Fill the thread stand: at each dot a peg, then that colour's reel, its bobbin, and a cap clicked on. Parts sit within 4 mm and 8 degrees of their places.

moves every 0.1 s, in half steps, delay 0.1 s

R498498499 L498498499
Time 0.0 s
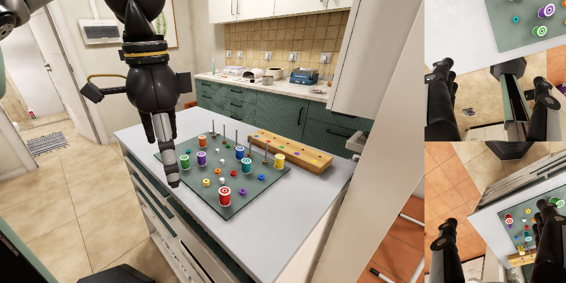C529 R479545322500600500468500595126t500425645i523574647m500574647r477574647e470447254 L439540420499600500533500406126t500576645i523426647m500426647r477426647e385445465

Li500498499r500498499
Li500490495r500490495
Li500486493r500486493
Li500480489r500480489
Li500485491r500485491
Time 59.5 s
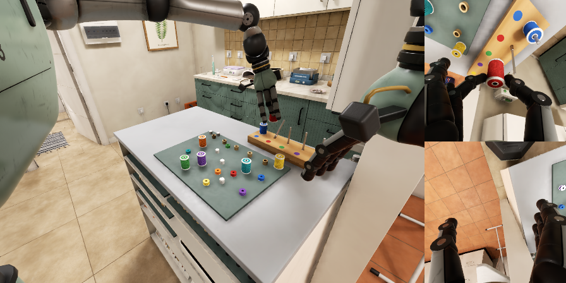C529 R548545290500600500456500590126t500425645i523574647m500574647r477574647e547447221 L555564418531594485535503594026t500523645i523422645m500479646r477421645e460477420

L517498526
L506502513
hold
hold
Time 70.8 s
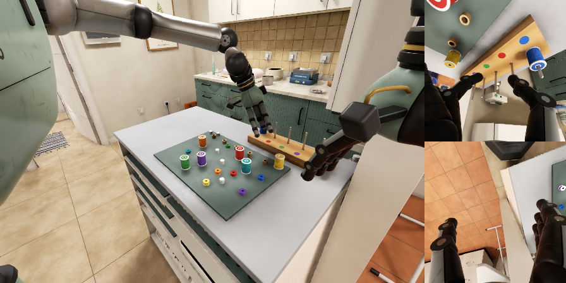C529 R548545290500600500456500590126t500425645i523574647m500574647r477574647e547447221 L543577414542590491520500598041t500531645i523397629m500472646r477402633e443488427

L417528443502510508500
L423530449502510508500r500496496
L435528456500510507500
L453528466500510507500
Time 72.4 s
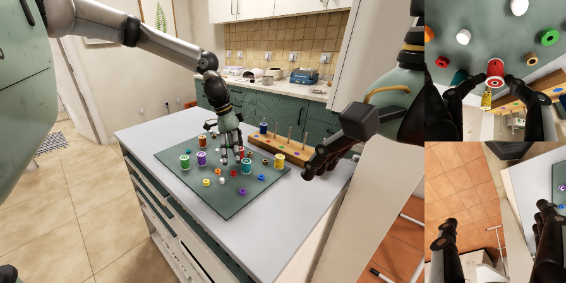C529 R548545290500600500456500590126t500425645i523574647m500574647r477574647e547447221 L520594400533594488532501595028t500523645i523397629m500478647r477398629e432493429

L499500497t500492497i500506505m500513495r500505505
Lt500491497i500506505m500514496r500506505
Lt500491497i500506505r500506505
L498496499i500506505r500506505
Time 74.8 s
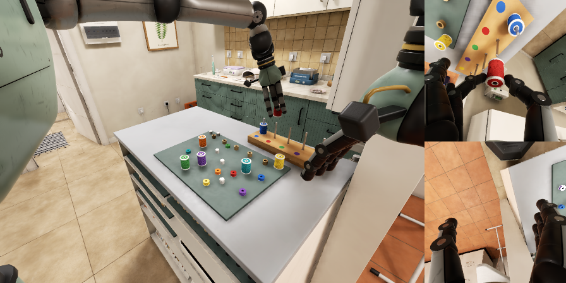C529 R548545290500600500456500590126t500425645i523574647m500574647r477574647e547447221 L560563425532594486532503595026t500523644i523422645m500479646r477421645e466479416

L498528499501500498500
L498522499
L497518498
L498516496
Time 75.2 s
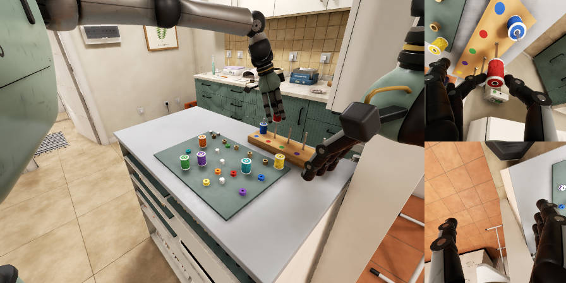C529 R548545290500600500456500590126t500425645i523574647m500574647r477574647e547447221 L560569425532594486532503595026t500523644i523422645m500479646r477421645e466482416

L497518498
L497526498
L497536498
L498544496
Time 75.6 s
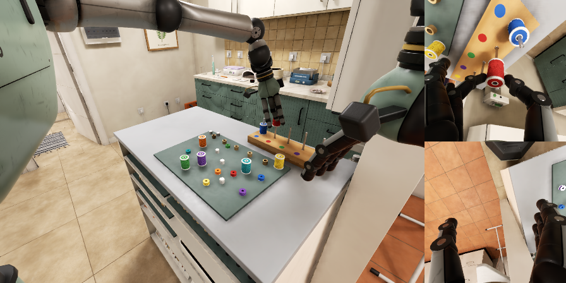C529 R548545290500600500456500590126t500425645i523574647m500574647r477574647e547447221 L560574425532594486532503595026t500523644i523422645m500479646r477421645e466484415

L498544496
L497544498
L497534498
L497524498
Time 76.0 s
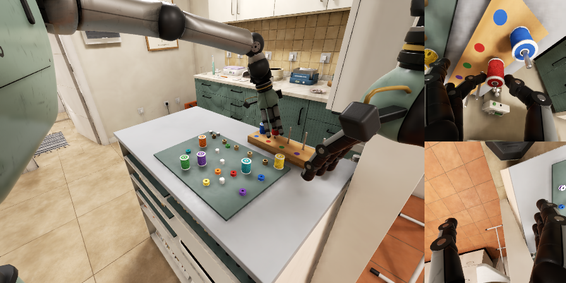C529 R548545290500600500456500590126t500425645i523574647m500574647r477574647e547447221 L560584425532594486532503595026t500523644i523422645m500479646r477421645e468490413

L497514498
L497508498t500494498m500511496r500501500
L498502499t500498500m500504499
L498500496t500501500m500499500r500499500
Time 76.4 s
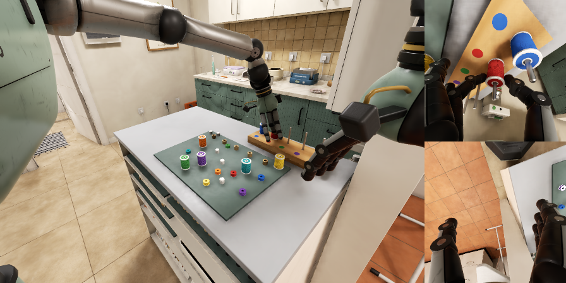C529 R548545290500600500456500590126t500425645i523574647m500574647r477574647e547447221 L560588425532594486532503595026t500523644i523422645m500479646r477422645e469493413

L498500496r500499500
Lt500501500m500499500
Lt500501500m500499500
Lt500503500m500497500
Lt500507500i500492496m500494500r500492496
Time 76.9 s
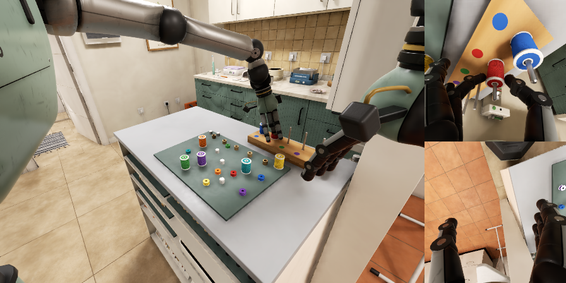C529 R548545290500600500456500590126t500425645i523574647m500574647r477574647e547447221 L560588425532594486532503595030t500525645i523422645m500477646r477421645e469493412

L497494498t500506500i500487493r500486492
L497480498t500504500i500486492r500486492
L497462498i500487492r500487491
L497440498i500489493r500489492
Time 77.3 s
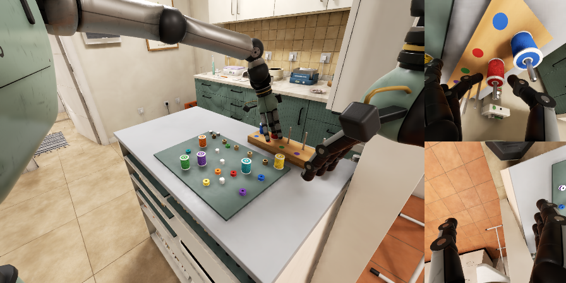C529 R548545290500600500456500590126t500425645i523574647m500574647r477574647e547447221 L560587425532594486532503595041t500530645i523411639m500472646r477410639e469492413

L487430495i500491493r500491493
L454446480i500494495
L421474464e418480547
L402496458r500499499
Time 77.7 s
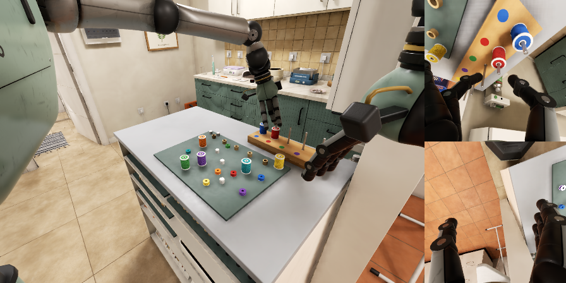C529 R548545290500600500456500590126t500425645i523574647m500574647r477574647e547447221 L556575423533594487532502595042t500531645i523400631m500471646r477399630e461485419

L397508455500500500500i500499499
L398516453
L399518451
L400518454
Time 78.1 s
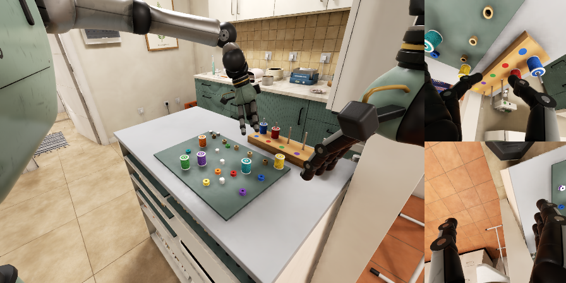C529 R548545290500600500456500590126t500425645i523574647m500574647r477574647e547447221 L534576414533594488532501595042t500531645i523398630m500471646r477398629e440485428

L400516454
L398516453500500500500
L398518453e425500503
L398520453502500501500
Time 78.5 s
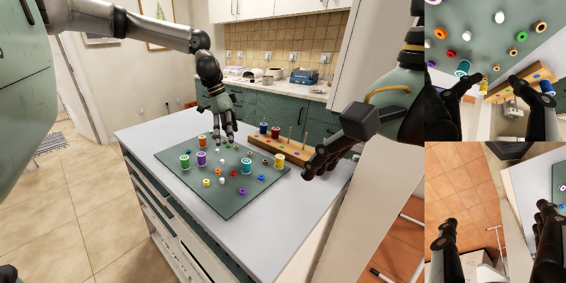C529 R548545290500600500456500590126t500425645i523574647m500574647r477574647e547447221 L513580405533594488532501595042t500531645i523398629m500471646r477398629e421487431

L401520455
L414522460
L431522467
L453522478
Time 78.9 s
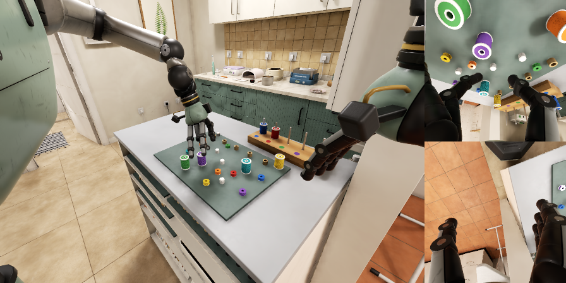C529 R548545290500600500456500590126t500425645i523574647m500574647r477574647e547447221 L492584396533594489532500595042t500531645i523398629m500471646r477398629e405488430

L471518486
L488510493
hold
hold
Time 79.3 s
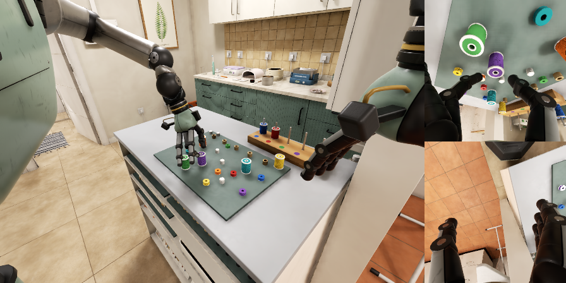C529 R548545290500600500456500590126t500425645i523574647m500574647r477574647e547447221 L485588393533594489532501595042t500531645i523398629m500471646r477398629e400488430

L499500497
L499512497
L499524497t500499500m500502500
L500524500t500495500m500505500
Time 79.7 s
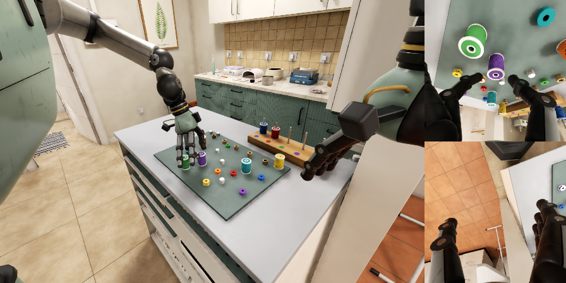C529 R548545290500600500456500590126t500425645i523574647m500574647r477574647e547447221 L485590393533594488532501595042t500531645i523398629m500471646r477398629e400489430

L499518497t500492500m500508500
L499510497t500489500m500510500
L499504497t500498500m500503500
Lt500496499i500503502m500508498r500503502
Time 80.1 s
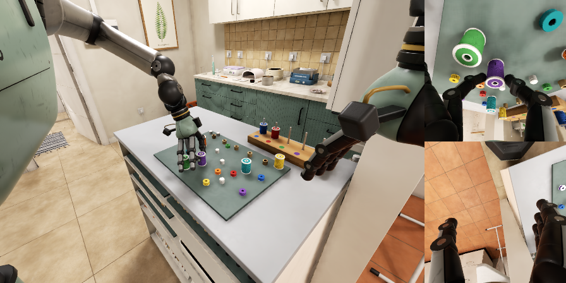C529 R548545290500600500456500590126t500425645i523574647m500574647r477574647e547447221 L485594393532594488532501595029t500524645i523398629m500478647r477398629e402490430

Lt500493497i500506505m500513495r500506505
Lt500491497i500506505m500514495r500506505
Lt500490497i500506505m500514495r500506505
L498496499i500506505r500506505
L500484500i500507505r500507505
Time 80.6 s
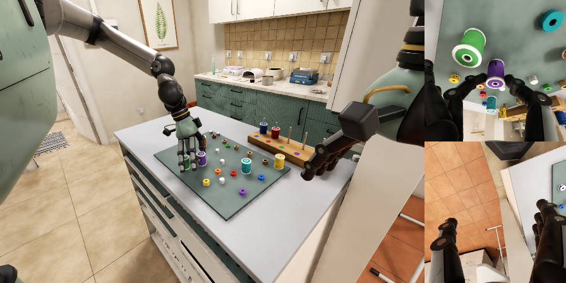C529 R548545290500600500456500590126t500425645i523574647m500574647r477574647e547447221 L485594393533594488532501595026t500523644i523404634m500479646r477404634e402490430

L507472500i500507504r500507504
L531466499i500507504r500506504
L556468502i500507504r500507504
L579468506i500507504r500507504e577490510
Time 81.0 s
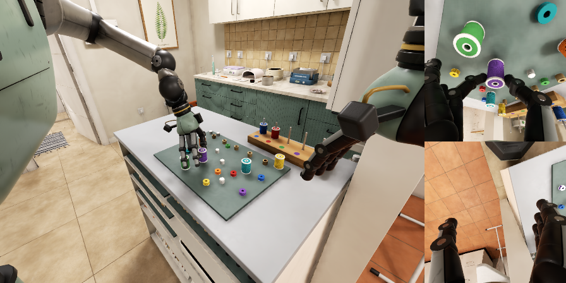C529 R548545290500600500456500590126t500425645i523574647m500574647r477574647e547447221 L488589393533594488532501595026t500523644i523412640m500479646r477412640e403489430

L593466507i500507504r500505502
L600464506i500506503r500504502
L598466505499500502500r500503501
L596466506i500503501r500504502
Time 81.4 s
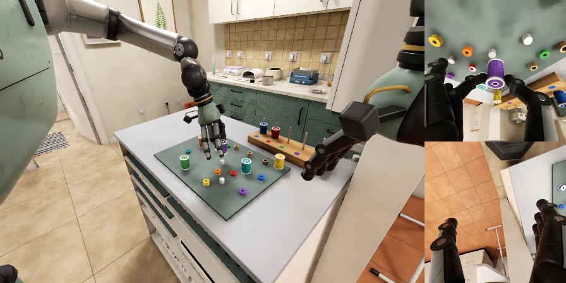C529 R548545290500600500456500590126t500425645i523574647m500574647r477574647e547447221 L507583395532594488532501595026t500523644i523420644m500479646r477418643e420488431

L596466506
L596468506
L595468508498500499500e588484479
L597466507
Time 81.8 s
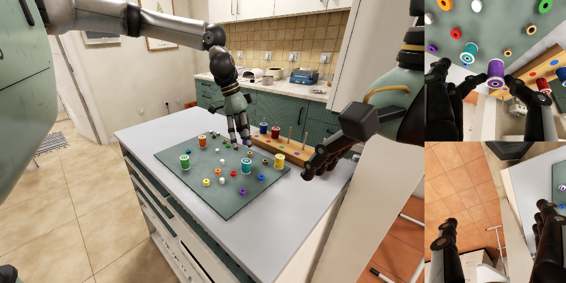C529 R548545290500600500456500590126t500425645i523574647m500574647r477574647e547447221 L528576396532594488532502595026t500523644i523423645m500479646r477422645e439486428

L596466509
L597468507
L595468508
L596468506500500500500
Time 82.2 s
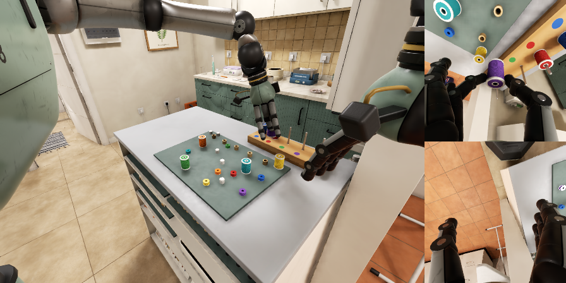C529 R548545290500600500456500590126t500425645i523574647m500574647r477574647e547447221 L550570398532594486532503595026t500523644i523423645m500479646r477422645e456483421

L595470508
L584476506
L572480507
L551490504
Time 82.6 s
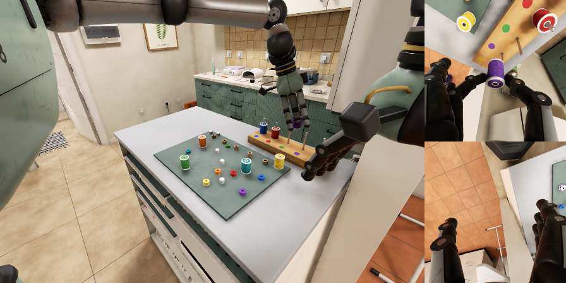C529 R548545290500600500456500590126t500425645i523574647m500574647r477574647e547447221 L571564400531594486532504595026t500523644i523423645m500479646r477422645e475480409

L529500502
L511502501
hold
L496498500
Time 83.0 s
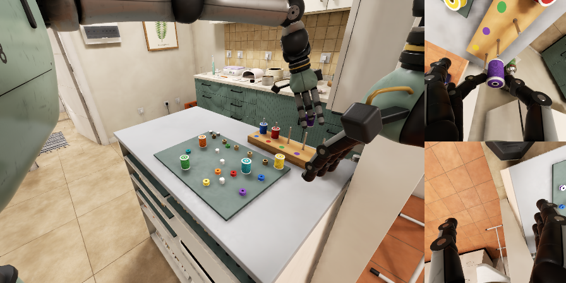C529 R548545290500600500456500590126t500425645i523574647m500574647r477574647e547447221 L579563400531594486532503595026t500523644i523423645m500479646r477422645e483480400

hold
hold
hold
hold
hold
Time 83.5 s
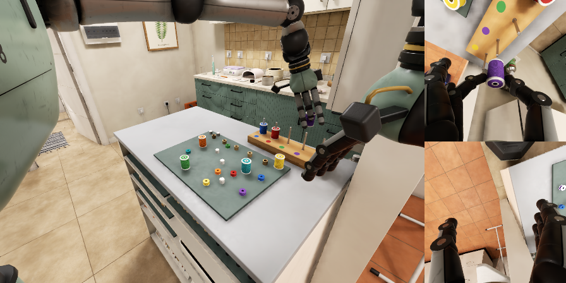C529 R548545290500600500456500590126t500425645i523574647m500574647r477574647e547447221 L579563400532594486532503595026t500523644i523423645m500479646r477422645e483480400

hold
L496512500501500498500
L496526500
L496530500501500498500
L498524499
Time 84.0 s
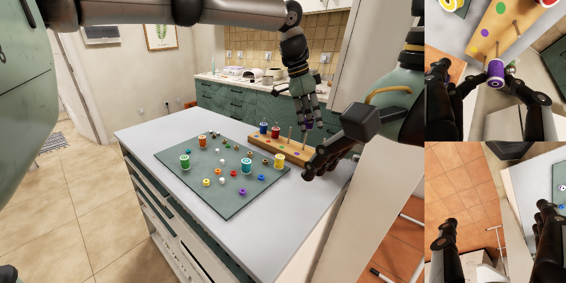C529 R548545290500600500456500590126t500425645i523574647m500574647r477574647e547447221 L579567401532594487532502595026t500523644i523423645m500479646r477422645e483482400

L497520498
L497514498
L497518498
L496526500
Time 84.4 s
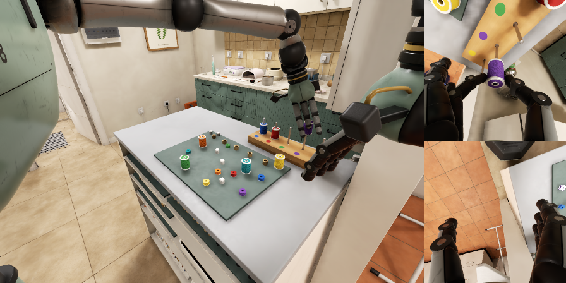C529 R548545290500600500456500590126t500425645i523574647m500574647r477574647e547447221 L579572401533594487532502595026t500523644i523423645m500479646r477422645e483485400

L494538499
L497542498
L497546498
L496542500
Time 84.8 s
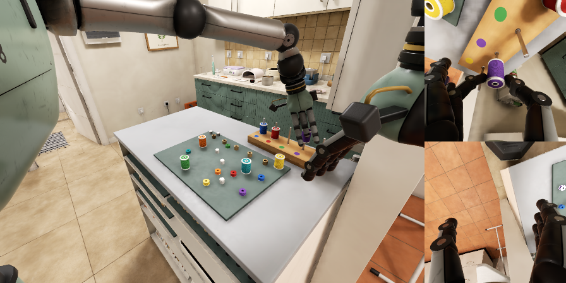C529 R548545290500600500456500590126t500425645i523574647m500574647r477574647e547447221 L579580400532594487532502595026t500523644i523423645m500479646r477422645e484489398

L497534498
L497524498
L494516499
L494508499t500493498m500510497
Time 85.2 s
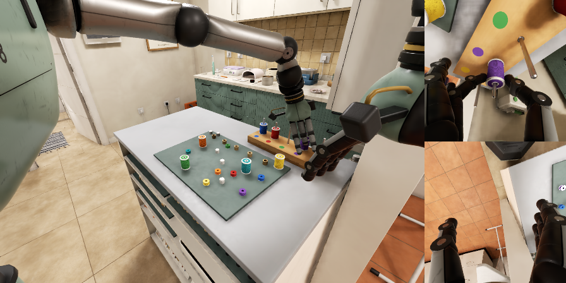C529 R548545290500600500456500590126t500425645i523574647m500574647r477574647e547447221 L579588400532594487532502595026t500523644i523423645m500479646r477422645e485494396

L496502500t500498499m500504499
Lt500501500m500499500
L497502498
Lt500501500
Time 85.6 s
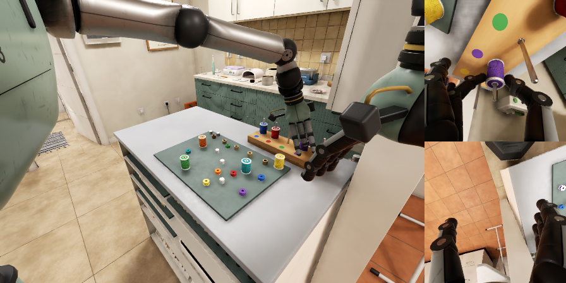C529 R548545290500600500456500590126t500425645i523574647m500574647r477574647e547447221 L579588401533594487532502595028t500524644i523423645m500478646r477422645e485495395

Lt500501500m500499500
Lt500503500m500497500
Lt500507500i500492496m500494500r500492496
Lt500506500i500484491r500486492
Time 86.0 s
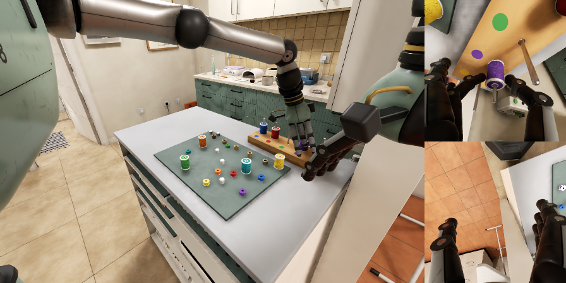C529 R548545290500600500456500590126t500425645i523574647m500574647r477574647e547447221 L579589400533594487532502595032t500526645i523423645m500476646r477422645e486495395

L494496499t500504500i500483491r500484491
Li500484490r500485490
Li500489492r500488491
Li500493494
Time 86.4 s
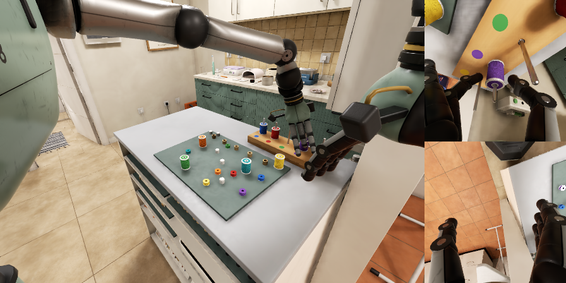C529 R548545290500600500456500590126t500425645i523574647m500574647r477574647e547447221 L579589401533594487532502595041t500531645i523403634m500471646r477404635e485495395

Lr500495496
hold
L496490500i500497497
L496476500
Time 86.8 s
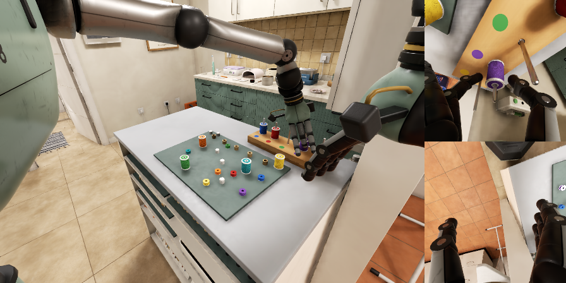C529 R548545290500600500456500590126t500425645i523574647m500574647r477574647e547447221 L579589400533594487532502595041t500531645i523400631m500471646r477398630e485495395

L496458500
L494440499
L486432492502500501500e487456518
L470432483r500500499
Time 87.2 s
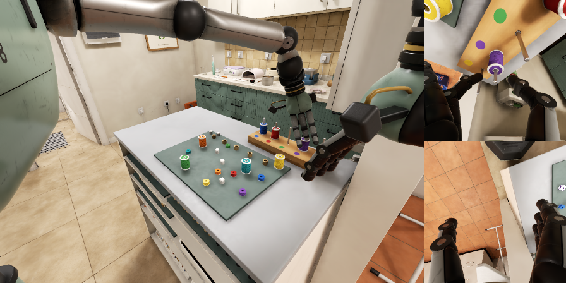C529 R548545290500600500456500590126t500425645i523574647m500574647r477574647e547447221 L579579400533594487532502595041t500531645i523399631m500471646r477398630e484491398

L452462470
L435504461r500499499
L425536455r500496496
L423546454r500496496
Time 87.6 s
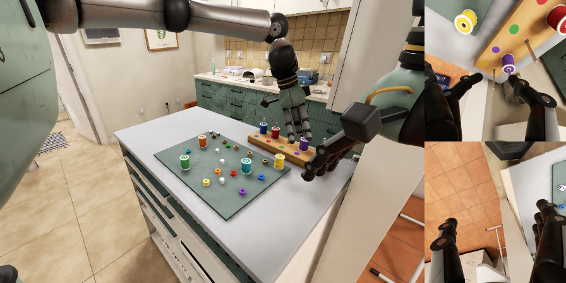C529 R548545290500600500456500590126t500425645i523574647m500574647r477574647e547447221 L568574394532594488532501595042t500531645i523399631m500471646r477400632e474485409

L431546456
L441544462500500500500r500498498
L456538472
L475530483
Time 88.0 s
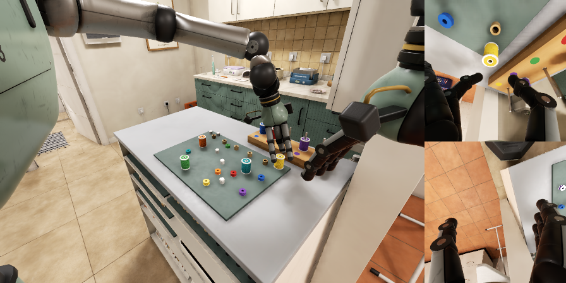C529 R548545290500600500456500590126t500425645i523574647m500574647r477574647e547447221 L554584386533594489532500595042t500531645i523399631m500471646r477401632e464491416

L486522492
hold
hold
L498498499
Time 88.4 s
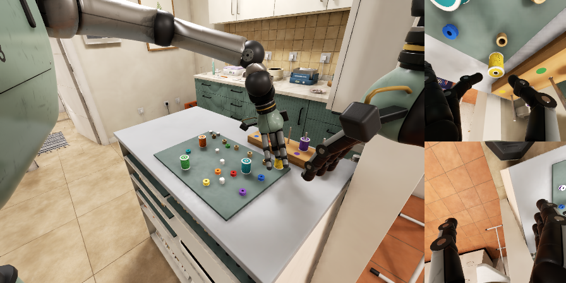C529 R548545290500600500456500590126t500425645i523574647m500574647r477574647e547447221 L552588384532594488532501595042t500531645i523399631m500471646r477401632e463494417

hold
hold
hold
L500500500
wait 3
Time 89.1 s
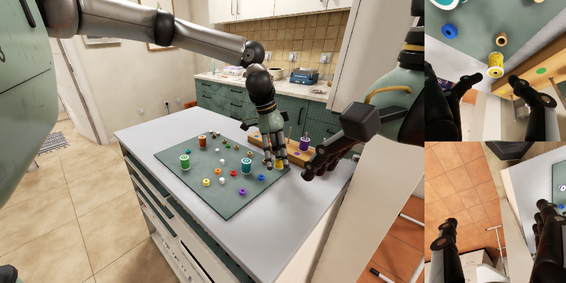C529 R548545290500600500456500590126t500425645i523574647m500574647r477574647e547447221 L552588384532594488532501595042t500531645i523399631m500471646r477401632e463494417

L499512497e511502493
L499526497t500499500i500498498m500501500
L498526499t500495500m500505500
L498518499t500492500m500508500
